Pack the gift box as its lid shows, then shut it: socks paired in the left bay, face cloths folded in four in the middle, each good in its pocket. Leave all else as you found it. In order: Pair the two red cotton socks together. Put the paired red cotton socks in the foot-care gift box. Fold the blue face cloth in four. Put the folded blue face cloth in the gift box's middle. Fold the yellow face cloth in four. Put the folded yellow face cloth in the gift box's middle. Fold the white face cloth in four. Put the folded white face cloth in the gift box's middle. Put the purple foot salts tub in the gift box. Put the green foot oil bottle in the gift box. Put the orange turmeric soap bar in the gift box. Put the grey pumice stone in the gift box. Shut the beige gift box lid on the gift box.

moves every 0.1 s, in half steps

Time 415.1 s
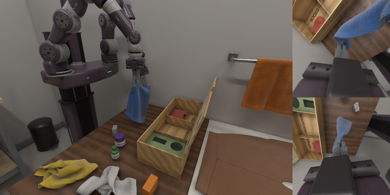C523 R483554436500600500402500518005e434448434 L497572467529593479404527488003e462452491

R482512509500474500500 L496480522517522507500
R481512508500476500500 L495480521515522508500
R481512508500478500500 L493480522516522510500
R481514510500480500500 L494482519515524508500
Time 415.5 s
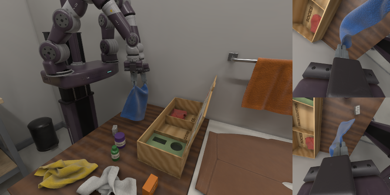C523 R479557438500600500400500501005e434448435 L496568472521597487403522507003e461448494

R481514510500482500500 L493482517514524509500
R481514510500484500500 L490484516512524510500
R481512510500484500500 L490484516512524510500
R481512510500484500500 L490482515512526510500
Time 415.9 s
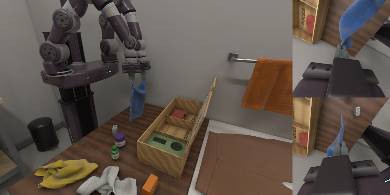C523 R477560440500600500401500490005e434448436 L495565475513599492404515523003e460445495

R481512510500484500500 L488482515510526511500
R479514511500484500500 L488482515510526511500
R481514510500486500500 L490484516510524511500
R483510507500488500500 L493486513507520510500
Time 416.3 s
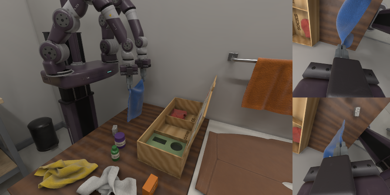C523 R472563442500600500403500478005e434448437 L493561478504600498410504544003e460444497

R488504504500492500500 L493490508504514507500
hold
R496500502
hold
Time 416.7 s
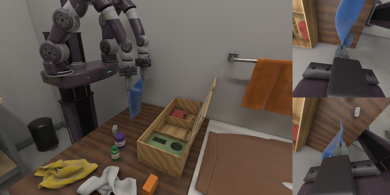C523 R471564442500600500403500474005e434449438 L492560479500600499413500549003e460443497

hold
hold
hold
hold
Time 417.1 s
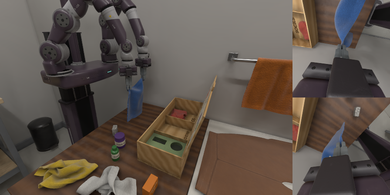C523 R471564443500600500403500474005e434449438 L492560479500600499413501549003e460443497

hold
hold
hold
hold
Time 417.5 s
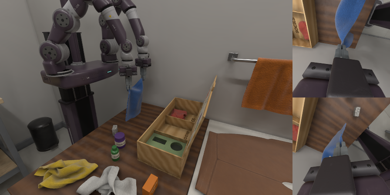C523 R471564443500600500403500474005e434449438 L492560479500600499413501549003e460443497

hold
hold
hold
hold
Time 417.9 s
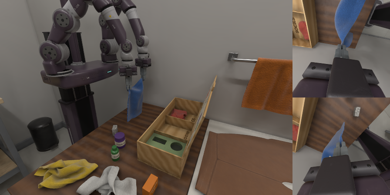C523 R471564443500600500403500474005e434449438 L492560479500600499413501549003e460443497

hold
hold
hold
hold
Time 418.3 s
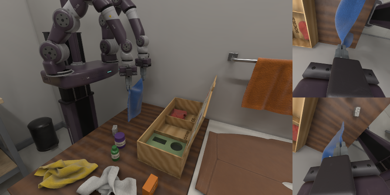C523 R471564443500600500403500474005e434449438 L492560479500600499413501549003e460443497

hold
hold
hold
hold
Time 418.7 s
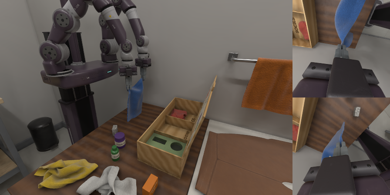C523 R471564443500600500403500474005e434449438 L492560479500600499413501549003e460443497

hold
hold
hold
hold
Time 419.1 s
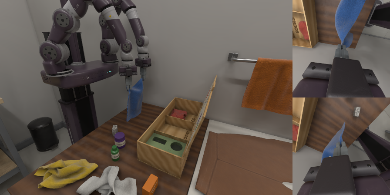C523 R471564443500600500403500474005e434449438 L492560479500600499413501549003e460443497

hold
hold
hold
hold
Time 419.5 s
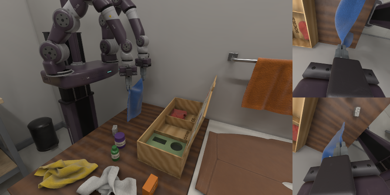C523 R471564443500600500403500474005e434449438 L492560479500600499413501549003e460443497

hold
hold
hold
hold
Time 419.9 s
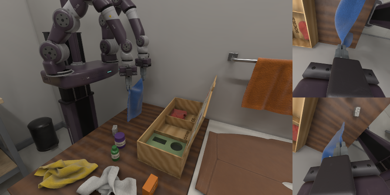C523 R471564443500600500403500474005e434449438 L492560479500600499413501549003e460443497

hold
hold
hold
hold
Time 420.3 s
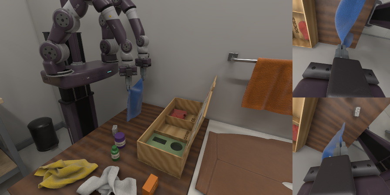C523 R471564443500600500403500474005e434449438 L492560479500600499413501549003e460443497

hold
hold
hold
R495498498 L499498503
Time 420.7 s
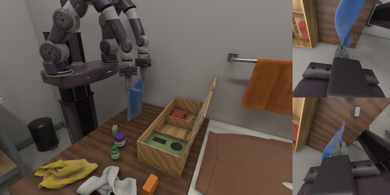C523 R471564443500600500403500474005e434449438 L492560479500600499413501549003e460443497

R493496495 L499496503502502499500
R491496491502498499500 L500496504
R492496489 L500496504
R493498490 L500496504501500502500
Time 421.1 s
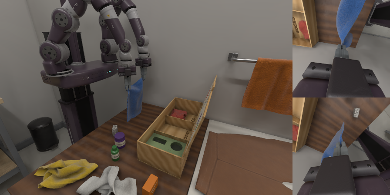C523 R470564441500600501403500474005e433448437 L493560480500600500413500550003e460443498

R495498494 L500496504
hold
hold
R496498500 L496498500
hold
